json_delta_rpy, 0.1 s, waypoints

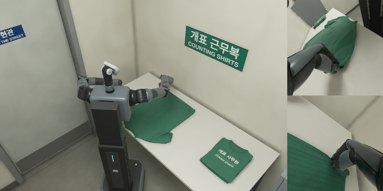R 689 -357 40, -1 1 -100, 80 61 -1, 0, tips 17 35 124, 24 51 125, 6 51 126, -13 47 121. L 464 -2 51, 0 0 -100, 56 83 0, 0, tips 16 -38 125, 24 -52 125, 6 -51 124, -13 -48 121. Base. Camera -1264 -434 1668, 75 10 -65, 11 -99 -4

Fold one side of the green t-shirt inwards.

{"right": {"position": {"x": -5.0, "y": -4.7, "z": 12.2}, "rotation": {"roll": 0.2, "pitch": 0.1, "yaw": -0.4}, "grip": 0.01, "thumb": {"thumb_x": 4.0, "thumb_y": 33.1, "thumb_z": -15.0}, "index": {"index_x": -1.9, "index_y": -19.7, "index_z": -8.6}, "middle": {"middle_x": 0.0, "middle_y": -11.4, "middle_z": -6.3}, "ring": {"ring_x": 0.4, "ring_y": -0.1, "ring_z": 0.0}}, "left": {"position": {"x": -7.0, "y": -8.9, "z": 33.1}, "rotation": {"roll": 0.2, "pitch": -0.1, "yaw": 0.2}, "thumb": {"thumb_x": 5.7, "thumb_y": -35.8, "thumb_z": -16.7}, "index": {"index_x": -2.1, "index_y": 20.7, "index_z": -9.3}, "middle": {"middle_x": 0.0, "middle_y": 9.0, "middle_z": -4.7}, "ring": {"ring_x": -0.5, "ring_y": 0.1, "ring_z": 0.0}}}
